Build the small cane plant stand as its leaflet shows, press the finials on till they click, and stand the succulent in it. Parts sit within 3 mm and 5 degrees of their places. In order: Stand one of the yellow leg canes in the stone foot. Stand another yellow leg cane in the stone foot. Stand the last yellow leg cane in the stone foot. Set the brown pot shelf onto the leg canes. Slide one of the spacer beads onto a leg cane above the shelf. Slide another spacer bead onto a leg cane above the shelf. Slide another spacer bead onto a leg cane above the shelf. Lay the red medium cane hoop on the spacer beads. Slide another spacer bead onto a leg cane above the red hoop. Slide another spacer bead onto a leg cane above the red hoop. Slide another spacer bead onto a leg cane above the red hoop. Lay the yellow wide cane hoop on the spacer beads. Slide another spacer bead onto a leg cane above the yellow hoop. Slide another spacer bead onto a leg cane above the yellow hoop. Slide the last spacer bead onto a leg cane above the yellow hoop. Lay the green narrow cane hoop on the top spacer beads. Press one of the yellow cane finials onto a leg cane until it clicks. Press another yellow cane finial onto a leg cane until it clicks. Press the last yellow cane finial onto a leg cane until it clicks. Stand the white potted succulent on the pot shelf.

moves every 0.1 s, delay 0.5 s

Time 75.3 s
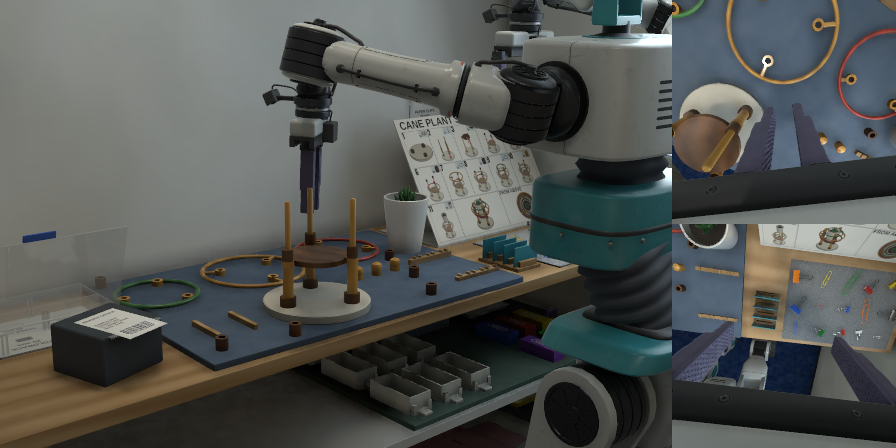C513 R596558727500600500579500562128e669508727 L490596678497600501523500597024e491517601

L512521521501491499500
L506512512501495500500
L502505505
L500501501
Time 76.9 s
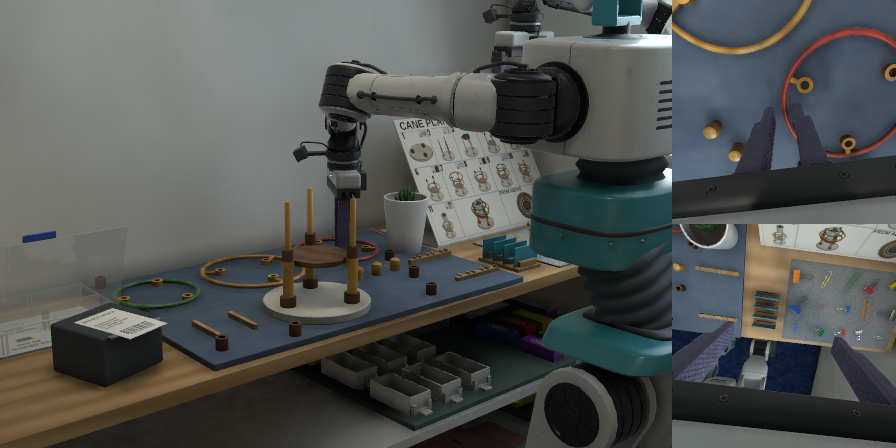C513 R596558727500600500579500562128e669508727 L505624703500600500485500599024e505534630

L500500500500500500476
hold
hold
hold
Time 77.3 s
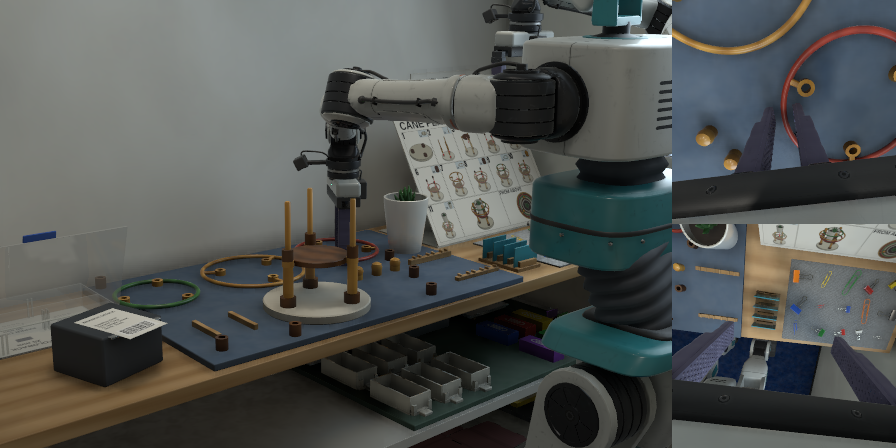C513 R596558727500600500579500562128e669508727 L505628703500600500486500599024e506537631

hold
hold
L500499500
L500494500
L500487499
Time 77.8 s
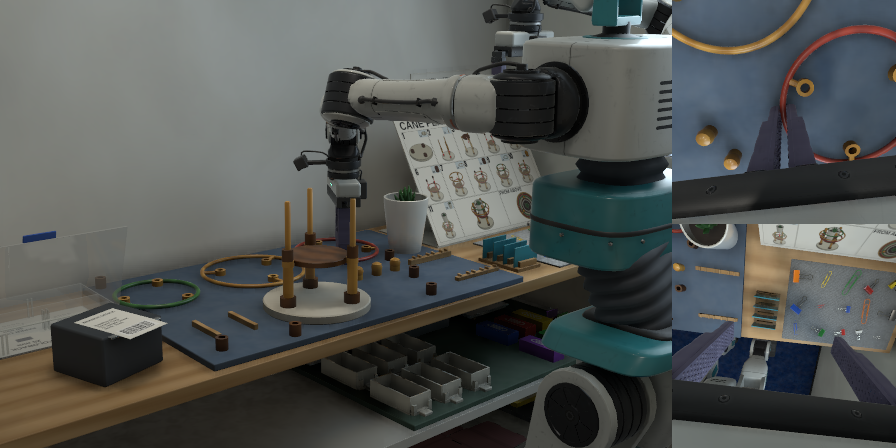C513 R596558727500600500579500562128e669508727 L505628703500600500486500599008e506537631

L499480495500502500500
L497475490500504500500
L495468482500505500500
L493462476500507500500
L492459472499509499500
L493458470499509499500
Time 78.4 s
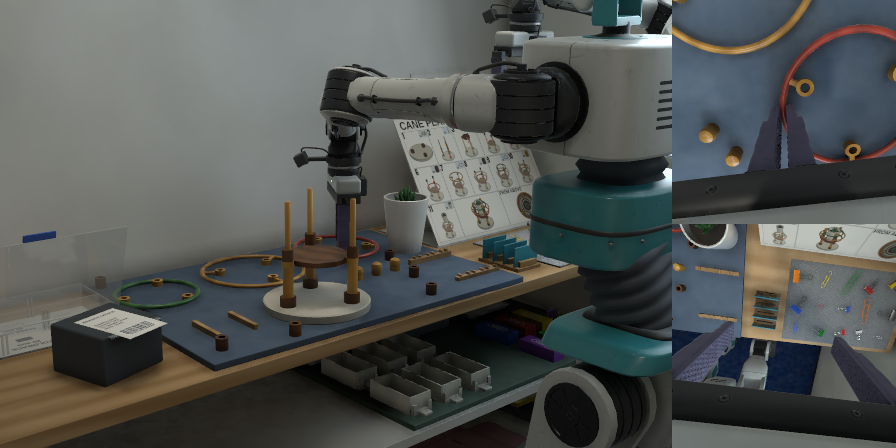C513 R596558727500600500579500562128e669508727 L505625703500600500486500599008e506535631

L493459469499509500500
L493460468499510500500e491478468
L493462466499510499500e492481466
L493463464499510499500e493485465
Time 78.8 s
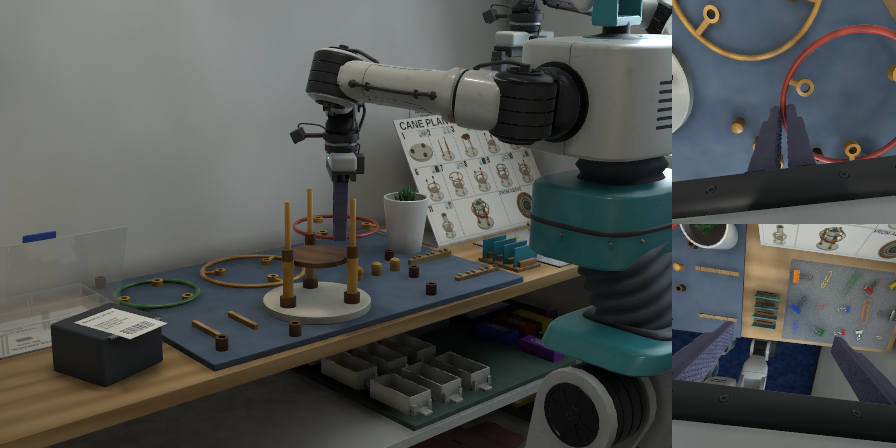C513 R596558727500600500579500562128e669508727 L503611696499600501494499600008e499526622

L493466462499507500500e495487463
L493469459499504500500
L494475455
L495481453499501499500
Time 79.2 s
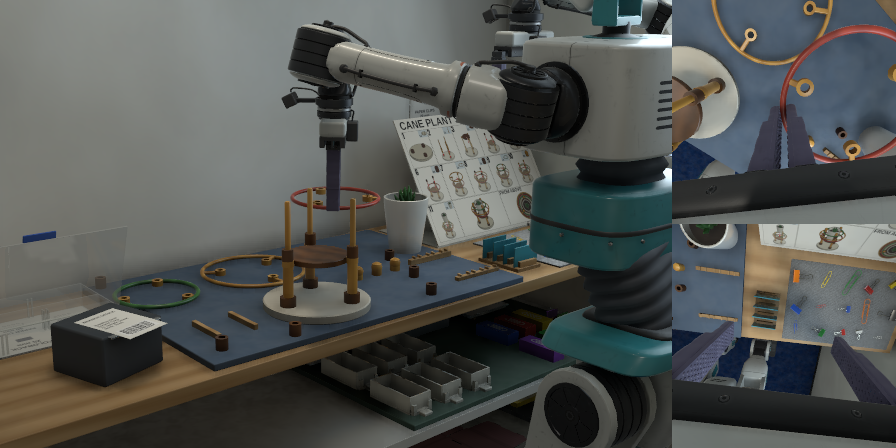C513 R596558727500600500579500562128e669508727 L499593682499600501508499600008e494517607

L495489450498502499500
L494494449
L492497448499503500500
L490498449499505500500
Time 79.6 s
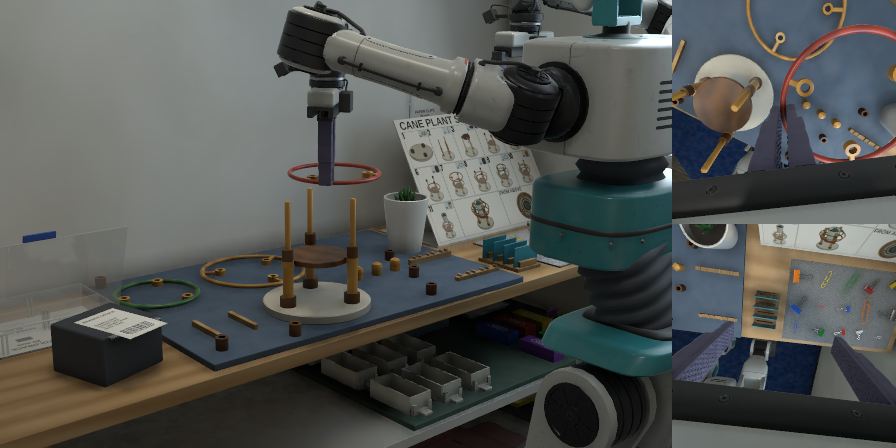C513 R596558727500600500579500562128e669508727 L496578666499600501519499598008e491511590

L487499451499506500500
L485499455499507500500
L487500466499506499500
L491500479499504500500
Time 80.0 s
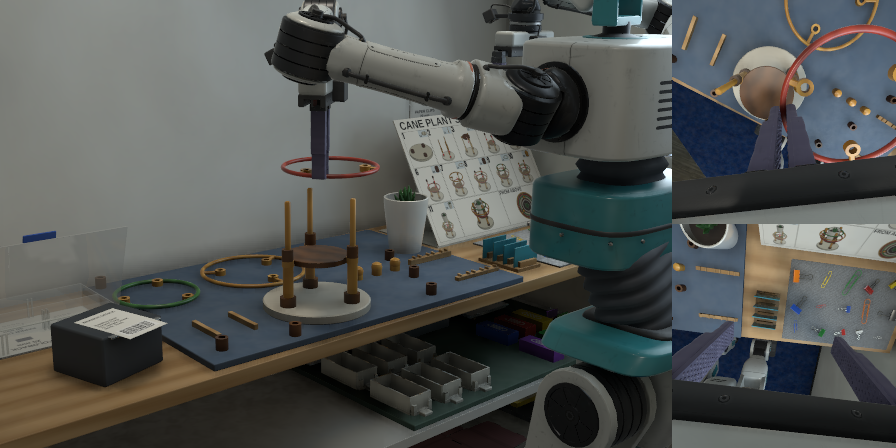C513 R596558727500600500579500562128e669508727 L493573645500600501521499598008e490514569

L495500491
L499500497499500500500
hold
hold
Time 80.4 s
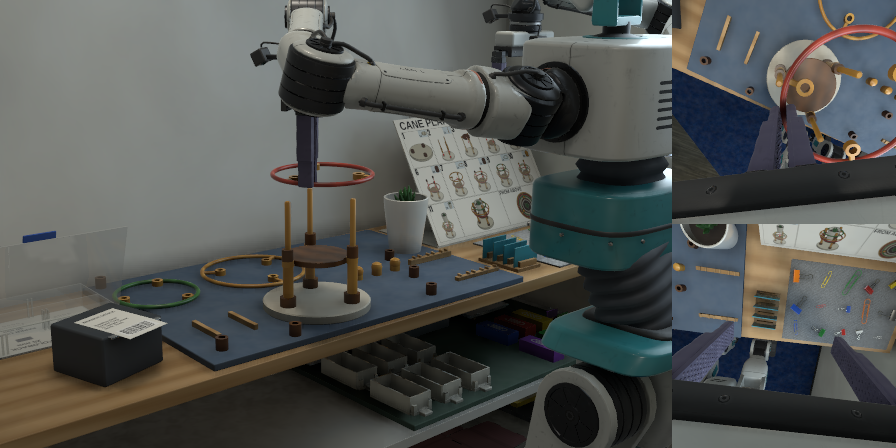C513 R596558727500600500579500562128e669508727 L488572624500600501530499595008e494522550

L500506501
L500512501
L499513500
L499511500
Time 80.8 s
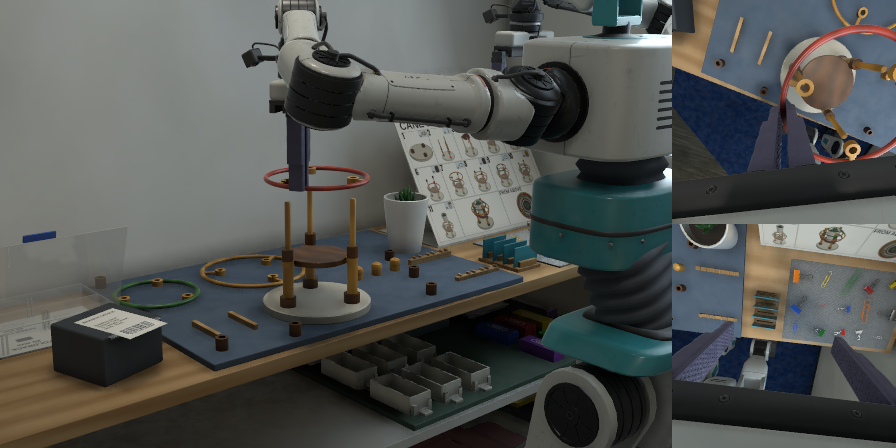C513 R596558727500600500579500562128e669508727 L485572618500600500533500594008e495524546

L500510500
L501509500
L500507500
L500505500
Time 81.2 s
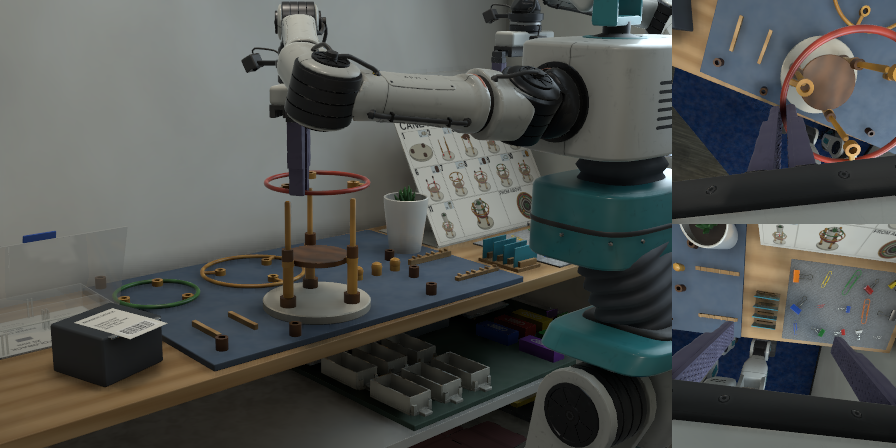C513 R596558727500600500579500562128e669508727 L485574618500600500533500594008e495525546

L500503500
hold
hold
L500506501
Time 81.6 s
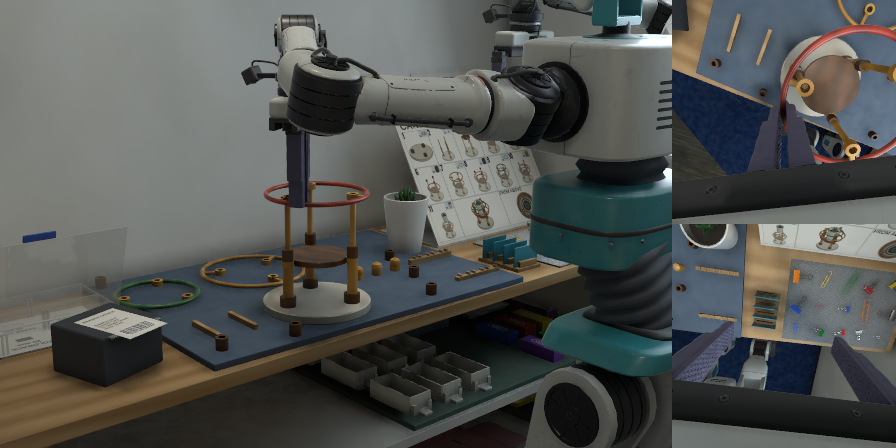C513 R596558727500600500579500562128e669508727 L485579618500600500533500594008e495526545

L500514501
L500524500
L500530499e502503497
L500529499
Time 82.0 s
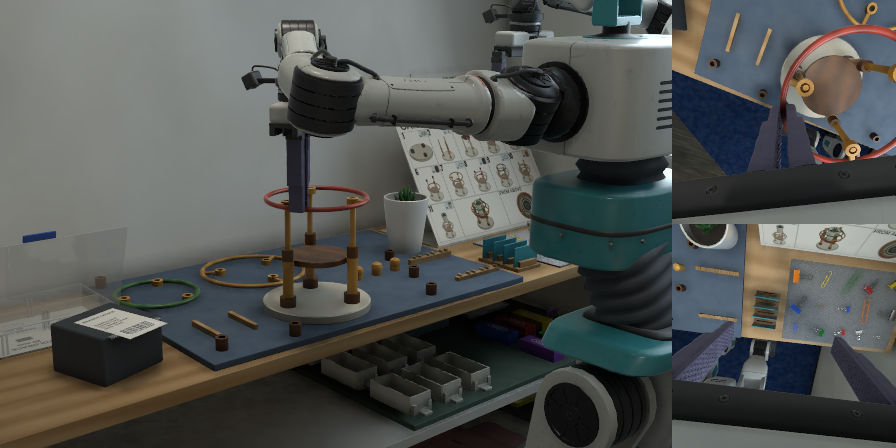C513 R596558727500600500579500562128e669508727 L485580618500600500533500594008e495527545

L500524500
L500517500
L500511500500500500512
hold
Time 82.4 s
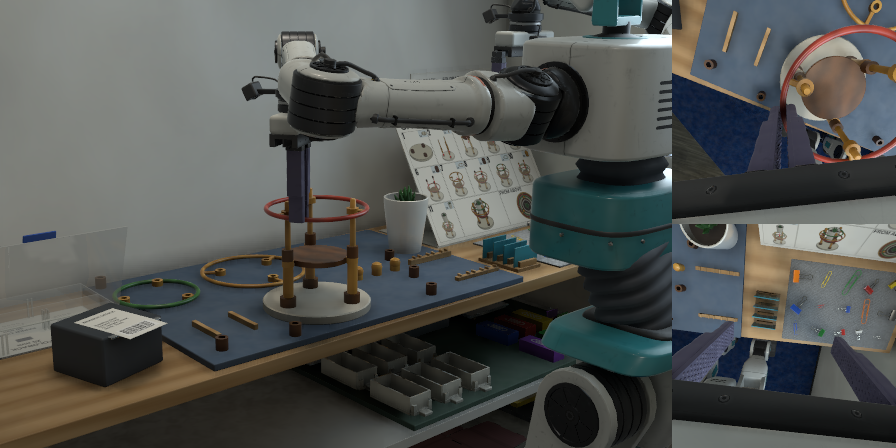C513 R596558727500600500579500562128e669508727 L485586618500600500533500594008e495528545

hold
hold
L500499501
L500493501
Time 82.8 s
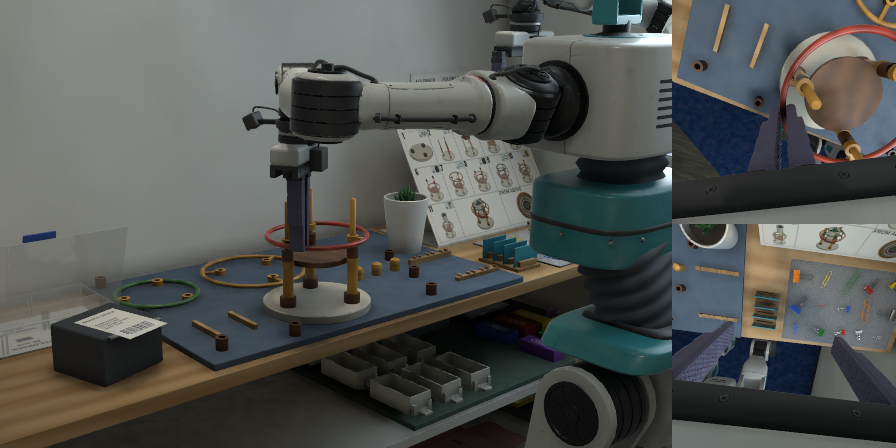C513 R596558727500600500579500562128e669508727 L485597618500600500533500594008e496529544

L501486502500500500512
L503483509500501501500
L506484519500503501500
L512488533501505502500
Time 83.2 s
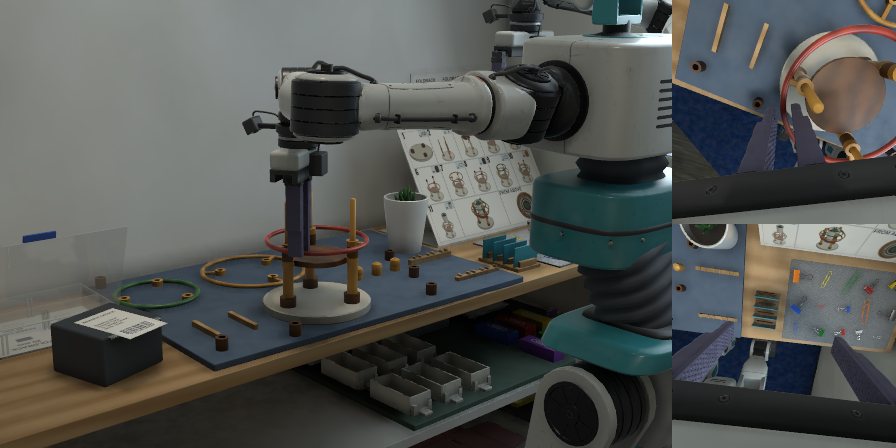C513 R596558727500600500579500562128e669508727 L485598618500600500533500594020e496529544

L519491544502506502500e488479538
L526494548502506502500e489477544
L529497547501505502500e490484546
L534501544501504501500e493488547
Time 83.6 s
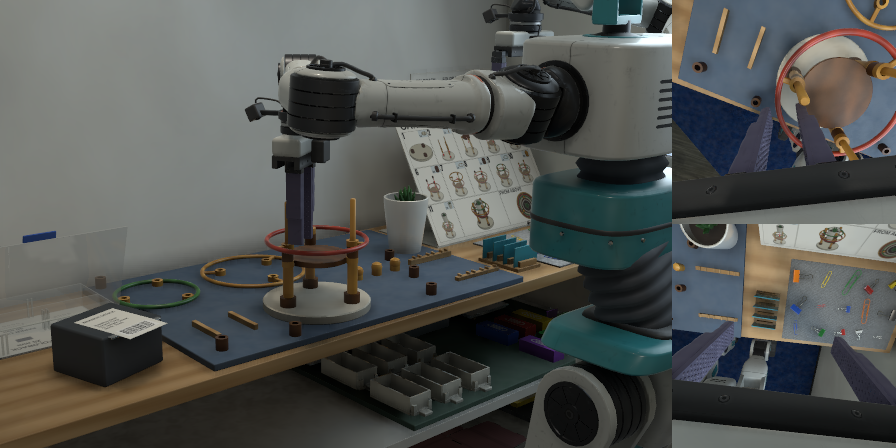C513 R596558727500600500579500562128e669508727 L486593621499600500534500594032e495528545

L536505541502503501500e498487547
L538509539502503501500e500491546
L538512538501503501500e502496549
L537518536502504501500e505500548
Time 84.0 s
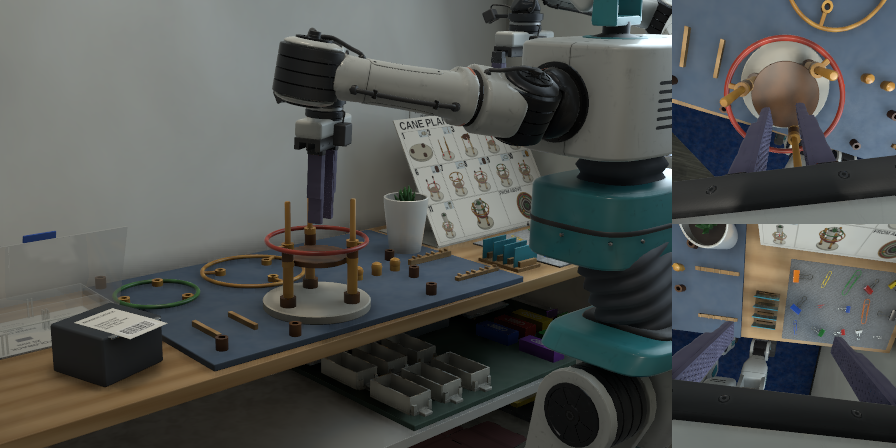C513 R596558727500600500579500562128e669508727 L496589640496600502542500591032e490520561

L536524534502506501500e508504547
L533529532503508502500e511508547
L531533530503509503500
L529536528503510504500
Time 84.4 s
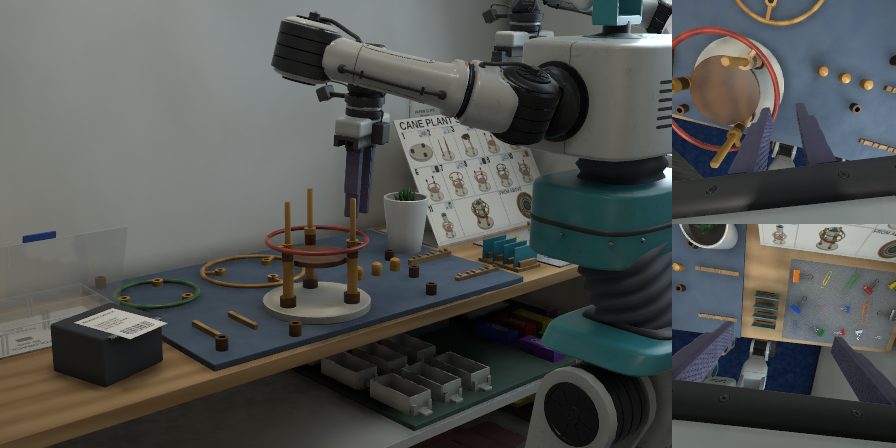C513 R596558727500600500579500562128e669508727 L512592657494600503546500589032e489515583

L526536525503510504500
L519529518503508503500
L511519511503505501500
L505509505502503500500
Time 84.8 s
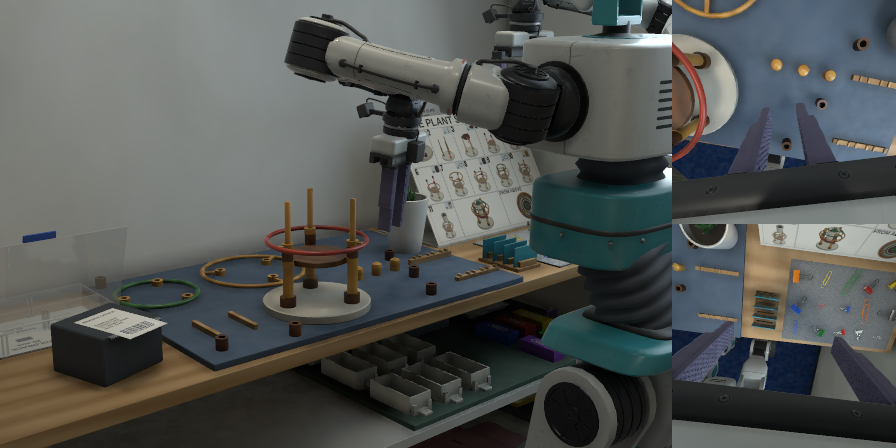C513 R596558727500600500579500562128e669508727 L528603672491599506555500584032e493516605

L501503501
hold
hold
L499506500
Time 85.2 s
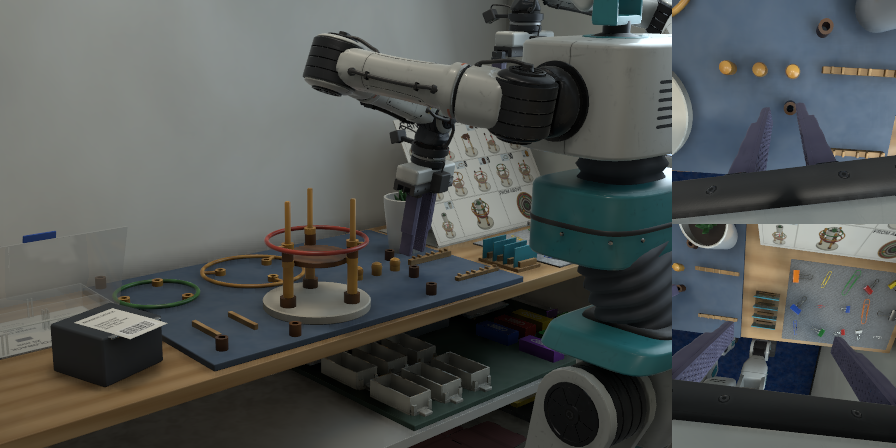C513 R596558727500600500579500562128e669508727 L538616681487599510565501576032e499522621

L499513501
L500516501
L500516500
L500513500
L500510500
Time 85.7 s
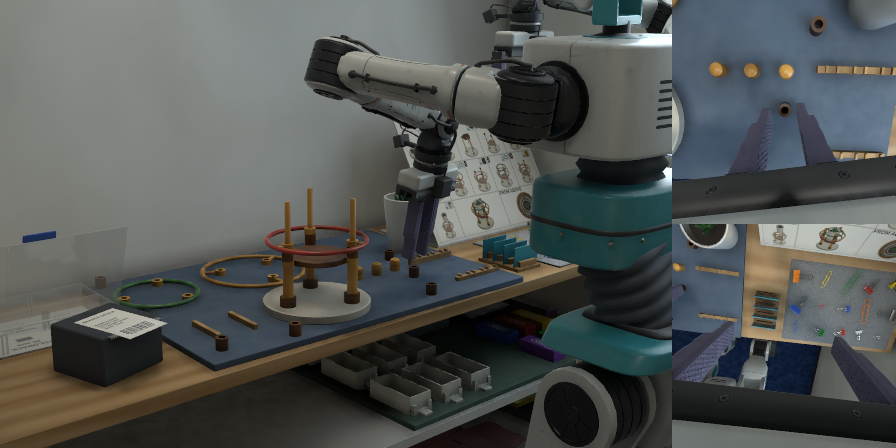C513 R596558727500600500579500562128e669508727 L539618682487598512567500575032e500524622

L500505500
hold
L500500500
L500500500500500500468
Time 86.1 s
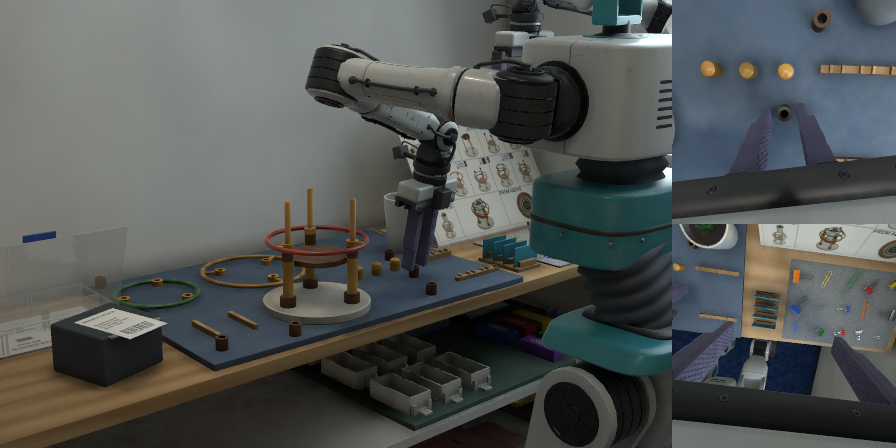C513 R596558727500600500579500562128e669508727 L539624682487599512566500575032e500528623

hold
hold
hold
hold
hold
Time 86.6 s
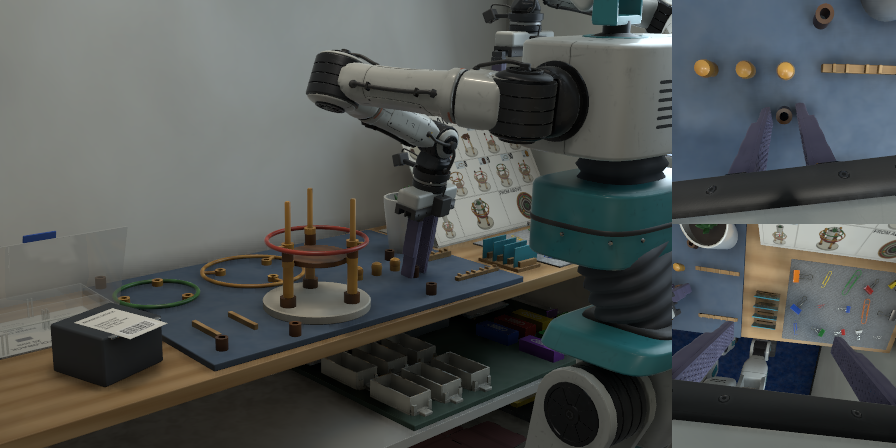C513 R596558727500600500579500562128e669508727 L539627682487598512567500575032e501529624

L500496500
L499490500
L497484498
L492480494
L484474490500501500500
L476467486500502500500
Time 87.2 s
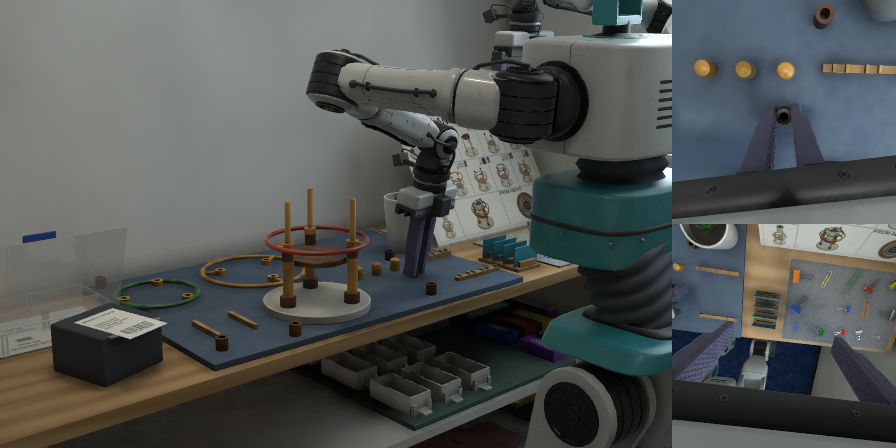C513 R596558727500600500579500562128e669508727 L539627682487599512566500575019e501529624

L471464483499503500500e488477466
L470463482499503500500
L469463482499503500500
L468464481499503501500
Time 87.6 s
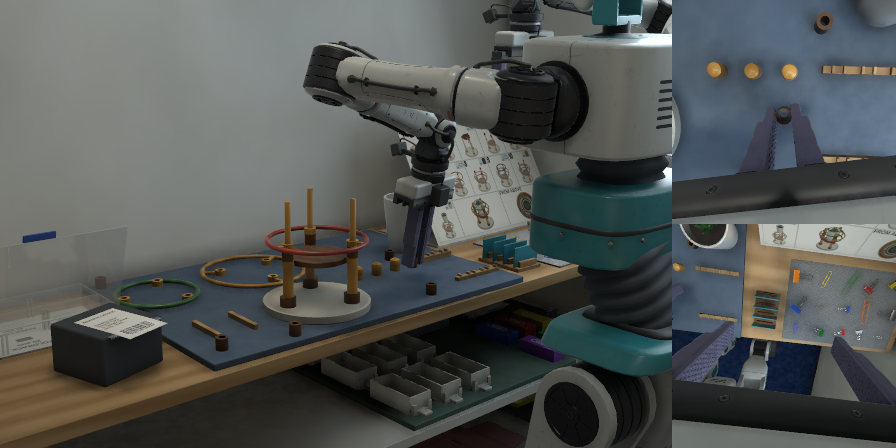C513 R596558727500600500579500562128e669508727 L537620681487598512567500575019e499526621

L468464481499503501500
L468465481500503500500
L466466481500503500500
L465467480
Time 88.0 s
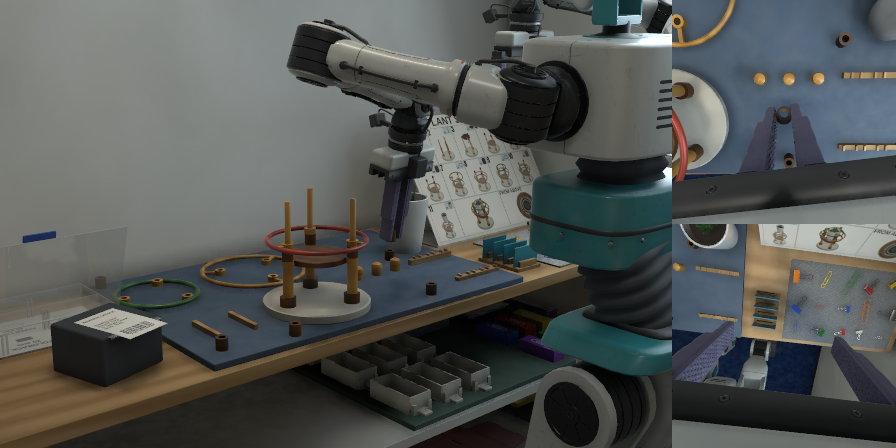C513 R596558727500600500579500562128e669508727 L525605674488598513570499572019e493517606

L465468480499501501500e502495471
L466471480499501501500e503495475
L471477483499501500500
L479486487499501500500
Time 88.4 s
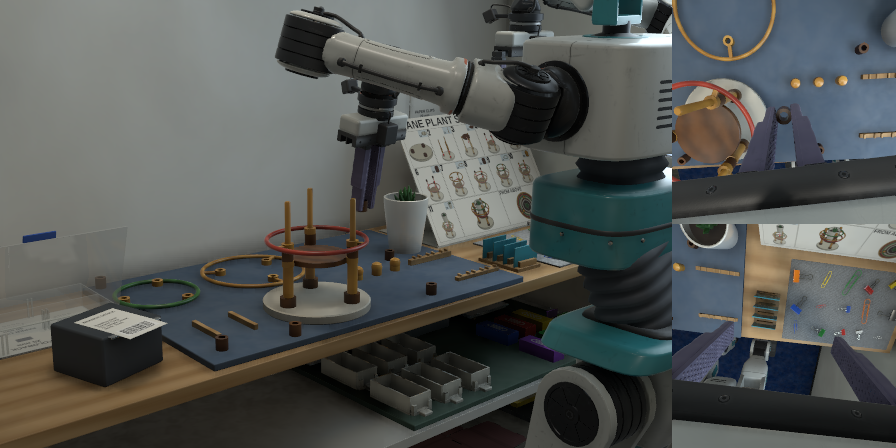C513 R596558727500600500579500562128e669508727 L511589666489598513573499568019e490513588

L487493493
L495497498
hold
hold
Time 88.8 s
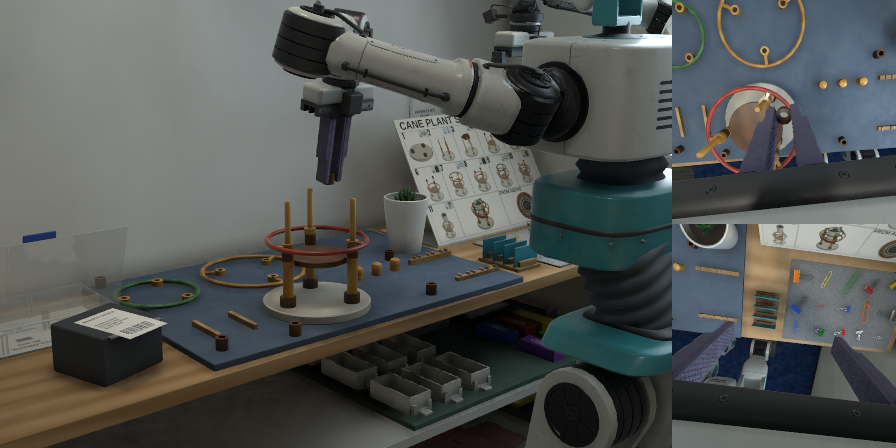C513 R596558727500600500579500562128e669508727 L495575657489598514575499566019e490511574

L500508500
L500515501
L500516501
L500514501
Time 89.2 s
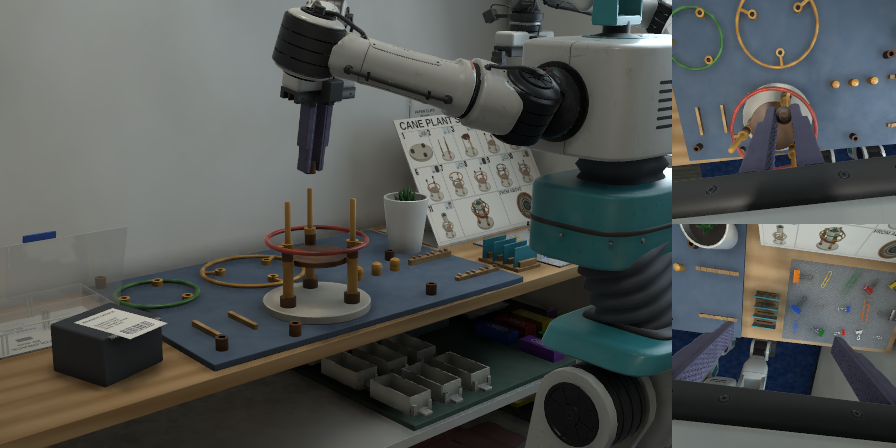C513 R596558727500600500579500562128e669508727 L489571654489599513576500566019e490512571

L500512500
L500512500
L500519500
L500527500
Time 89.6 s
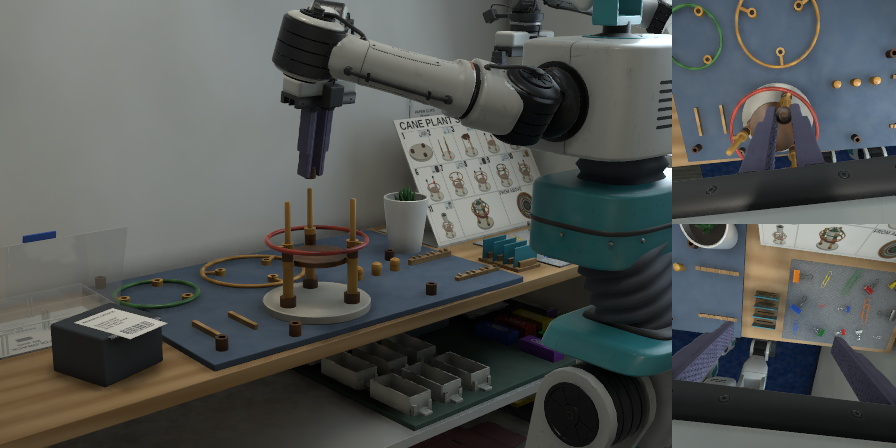C513 R596558727500600500579500562128e669508727 L489574654489599513576500566019e490513571

L500530500
L500529500e498508500
L500522500e499504500
L500513500e500501501
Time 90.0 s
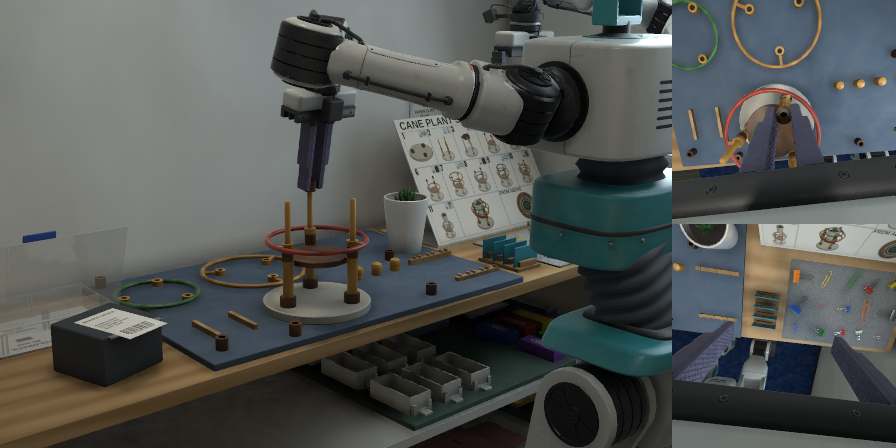C513 R596558727500600500579500562128e669508727 L489579654489599513576500566019e489515571

L500506500
hold
hold
hold
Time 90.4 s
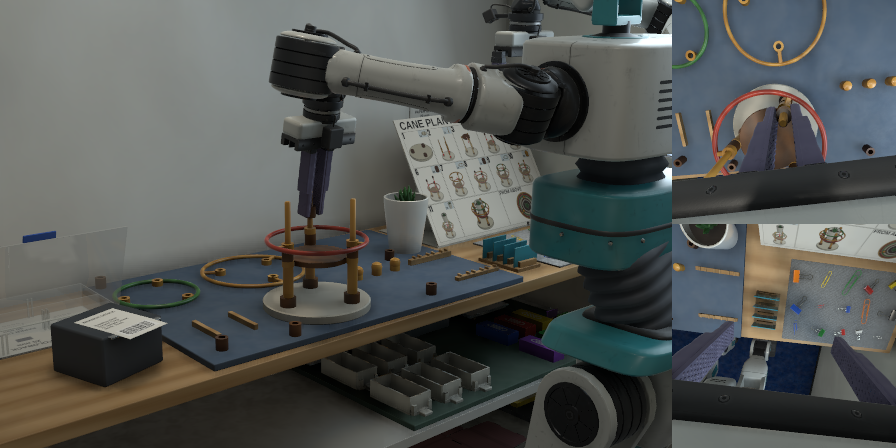C513 R596558727500600500579500562128e669508727 L489592654489599513576500566019e489519571

L500500500500500500514
hold
hold
hold
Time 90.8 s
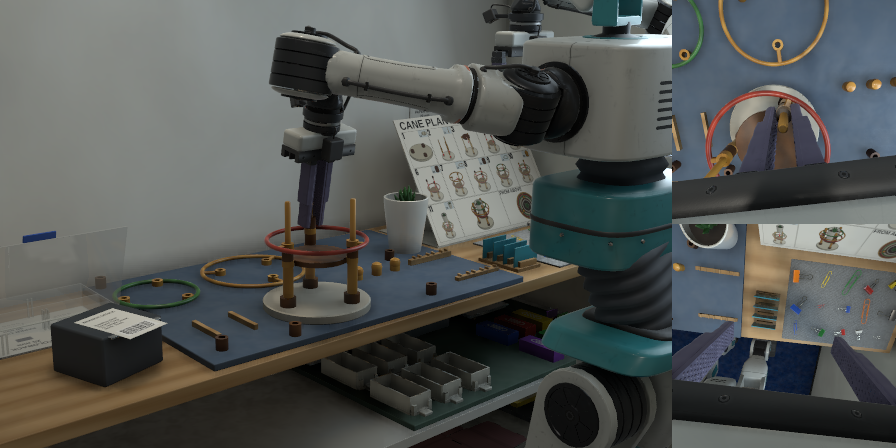C513 R596558727500600500579500562128e669508727 L489595654489599513576500566019e489519571

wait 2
L500496500
L500489500
L500478500
L500468500
L503463500
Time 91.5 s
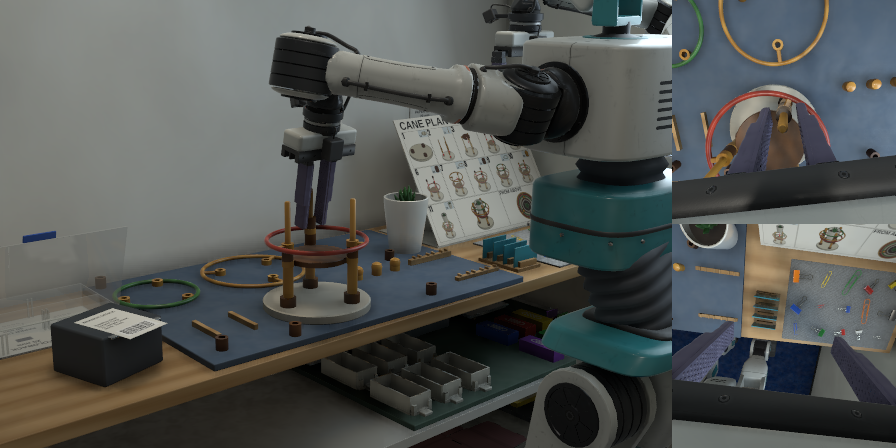C513 R596558727500600500579500562128e669508727 L489595654489599513575500566033e489519571

L508464501
L521474502499501499500
L538489502
L547504500498501499500e501490513
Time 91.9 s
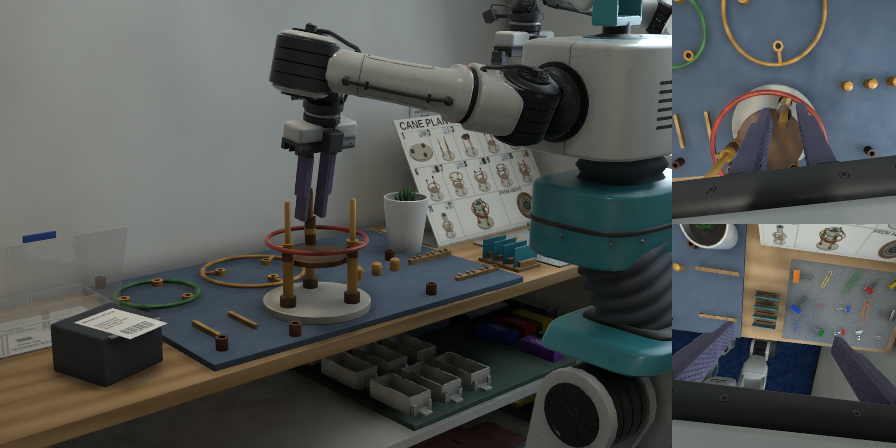C513 R596558727500600500579500562128e669508727 L489590654489598513576500565033e489518571

L548515496497501498500e501492515
L545525494497501497500
L540533493497500497500
L536537496498500497500
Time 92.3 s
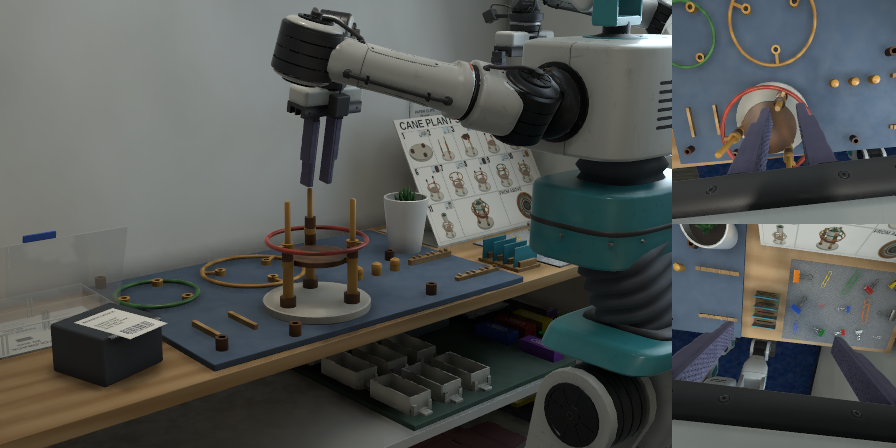C513 R596558727500600500579500562128e669508727 L494576654489599513576500565033e490513571

L534539499498501496500
L533540502497502496500
L532541505497501497500e502509537
L531540507497501497500
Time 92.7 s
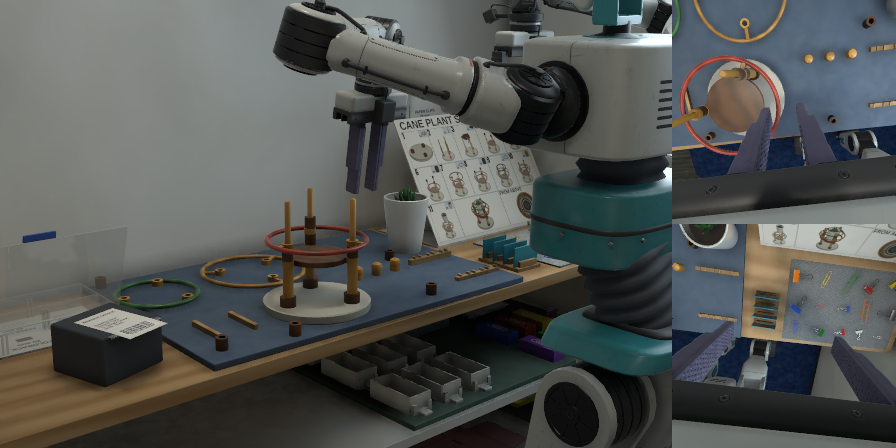C513 R596558727500600500579500562128e669508727 L514581653491599509577501564033e490510578

L529538507497501497500
L524533506498501497500
L516523505
L509512503500500499500
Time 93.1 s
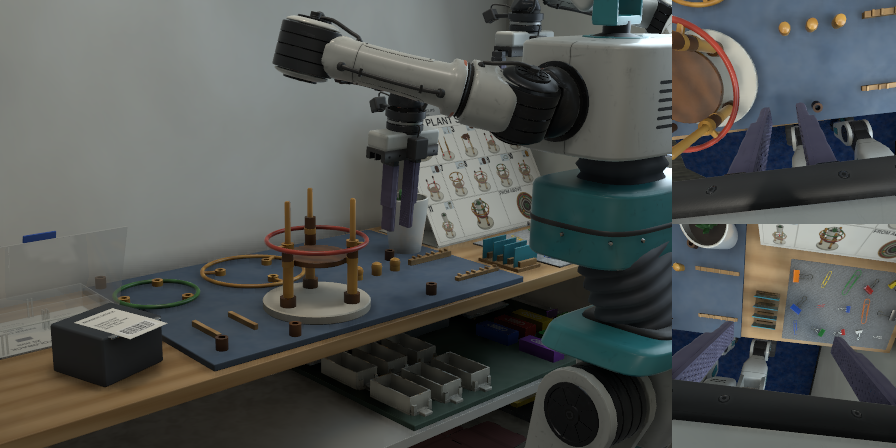C513 R596558727500600500579500562128e669508727 L529598652495600505577500563033e489515589

L504504501
hold
hold
hold
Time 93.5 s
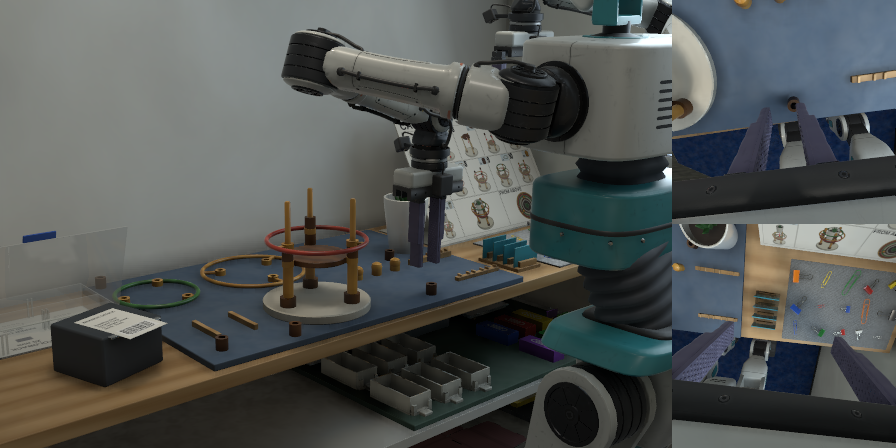C513 R596558727500600500579500562128e669508727 L542615654499600500578501562033e492521605

L499506501
L499513501
L500516500
L500515500
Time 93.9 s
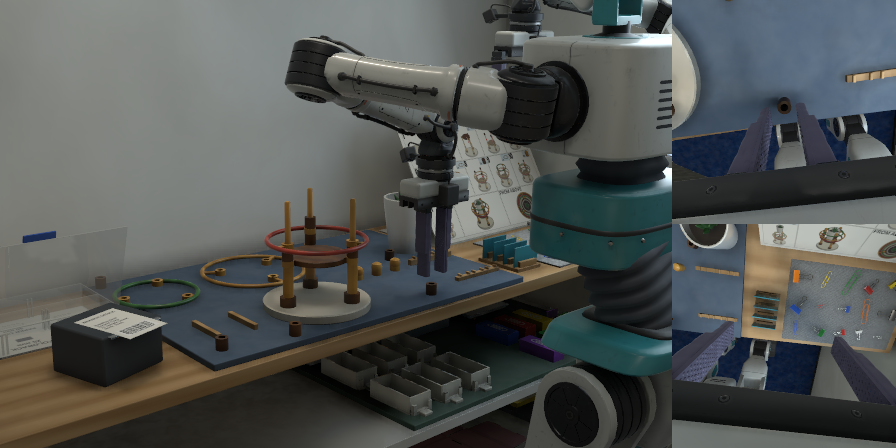C513 R596558727500600500579500562128e669508727 L544618655500600500578500562033e493524608

L500513500
L500510500
L500506500
hold
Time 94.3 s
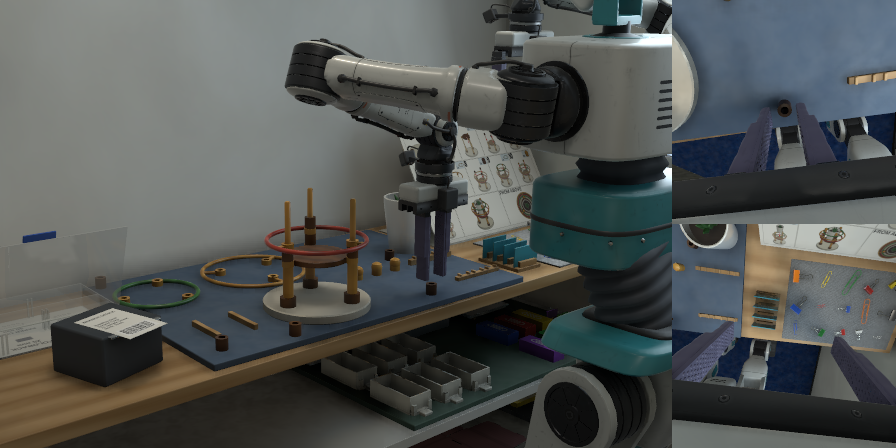C513 R596558727500600500579500562128e669508727 L544621655500600500578500562033e493525609

hold
L500499500500500500468
hold
L500500500
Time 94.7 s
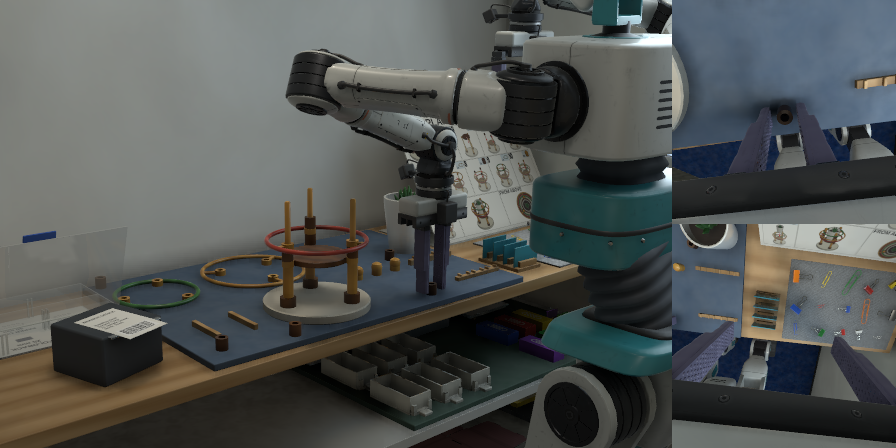C513 R596558727500600500579500562128e669508727 L544627655500600500578500562033e493529610

hold
hold
hold
hold
hold
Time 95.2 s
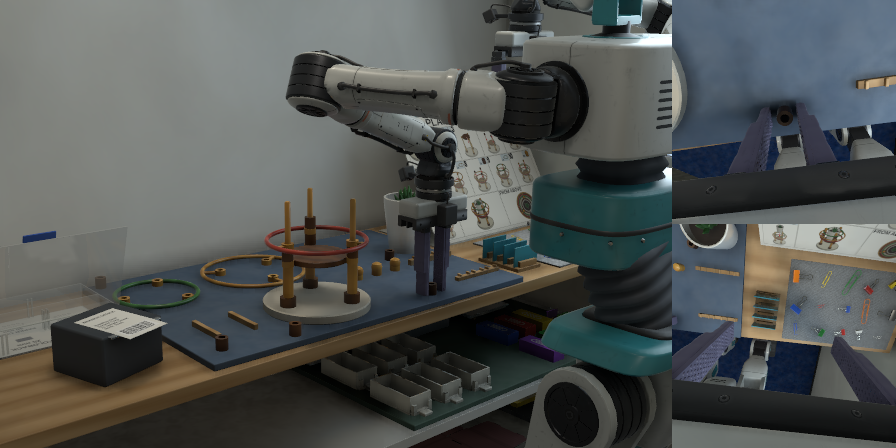C513 R596558727500600500579500562128e669508727 L544627655500600500578500562033e493529610

L500499500
L500493500
L499485499
L495478496
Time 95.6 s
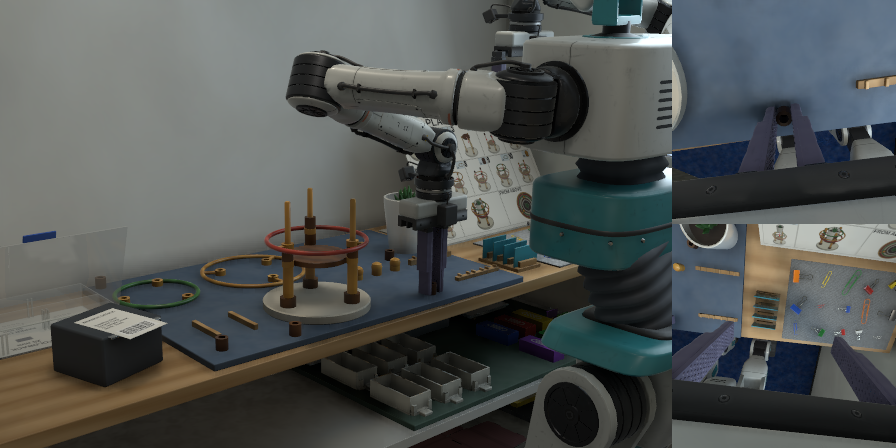C513 R596558727500600500579500562128e669508727 L544627655500600500578500562019e493529610

L490473493
L483465489e495478473
L478459485500499500500e495476463
L475456483
L474455483499499500500
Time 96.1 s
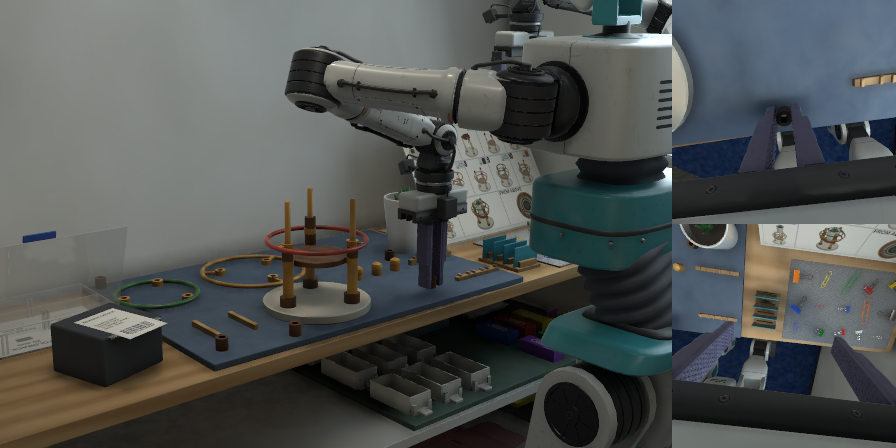C513 R596558727500600500579500562128e669508727 L544623655500600500578500562019e493527609

L473456483
L472457483499498500500
L471457482
L471458482e505493468
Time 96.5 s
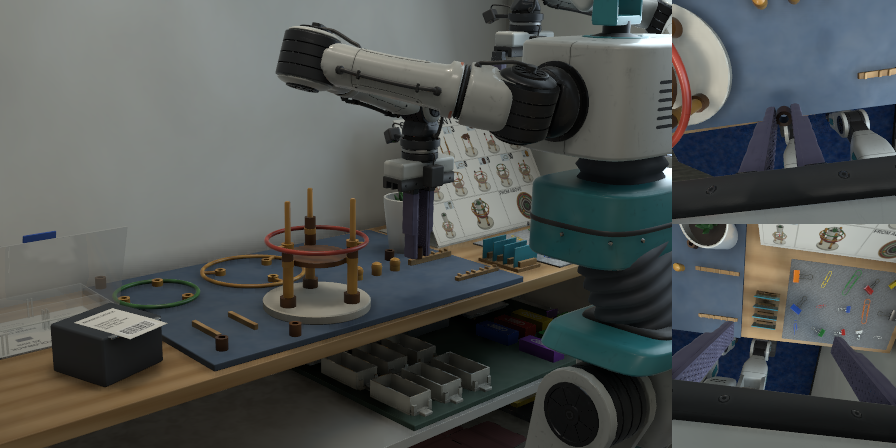C513 R596558727500600500579500562128e669508727 L535607650500600501578499563019e490518596

L470460481e506494472
L470464482499499501500
L475475485
L483485489
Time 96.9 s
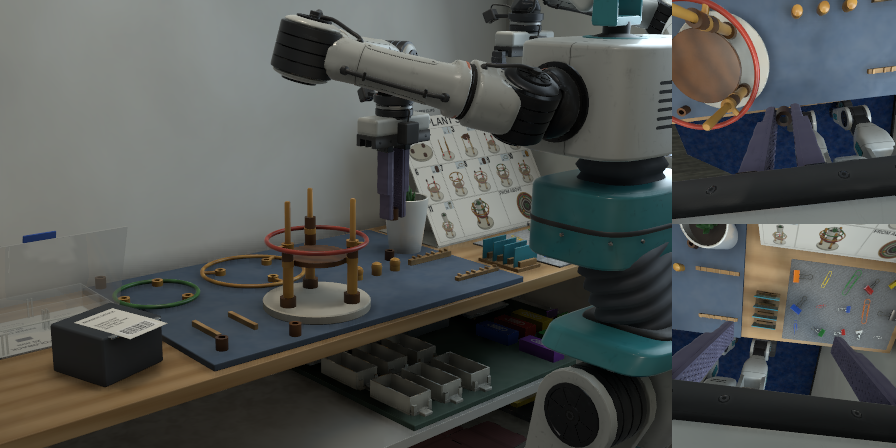C513 R596558727500600500579500562128e669508727 L523587643501600501576499565019e489514577

L491493495
hold
hold
hold
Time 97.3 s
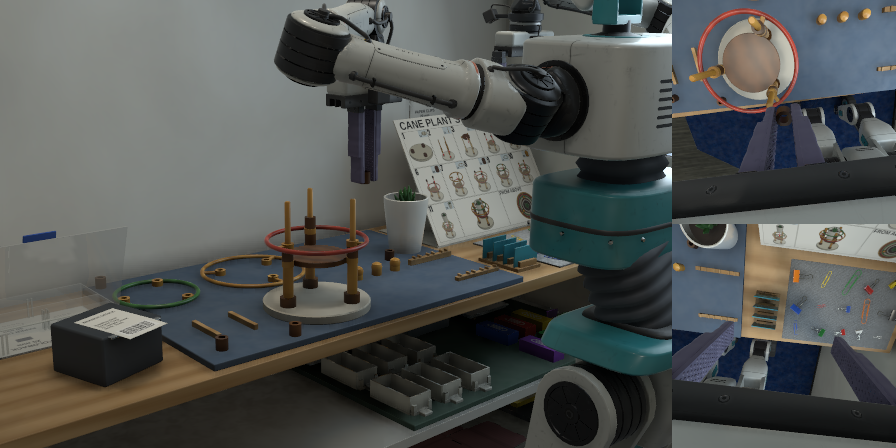C513 R596558727500600500579500562128e669508727 L511570635500600501576499565019e491512563

L500507500
L500515501
L500519501
L500519501
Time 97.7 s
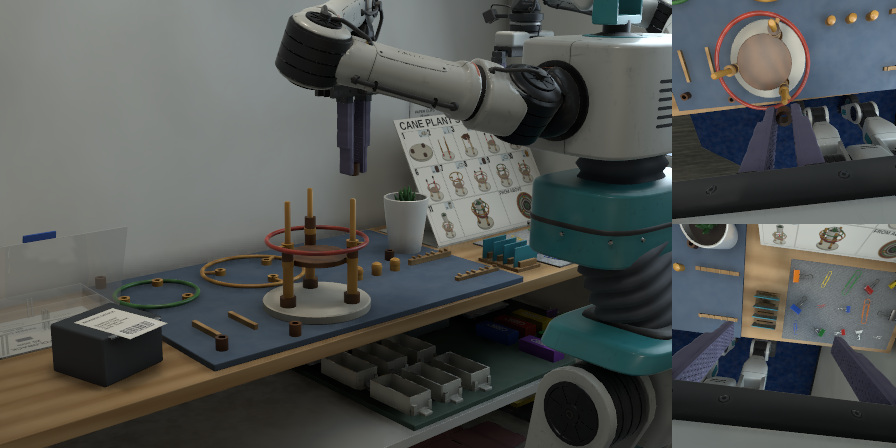C513 R596558727500600500579500562128e669508727 L508568633500600500576500565019e492513560

L500515500
L500512500
L500510500
L500512500
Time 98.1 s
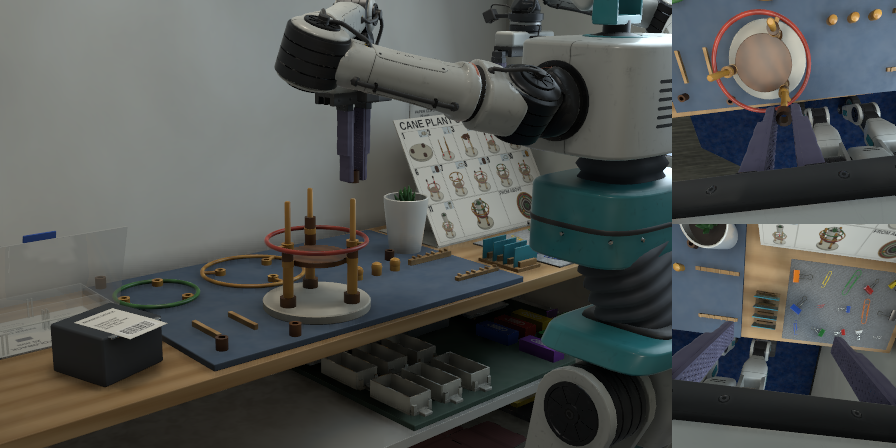C513 R596558727500600500579500562128e669508727 L508572633500600500576500565019e492514560

L500520500
L500528500e499506499
L500530500e499506500
L500527500e499506501
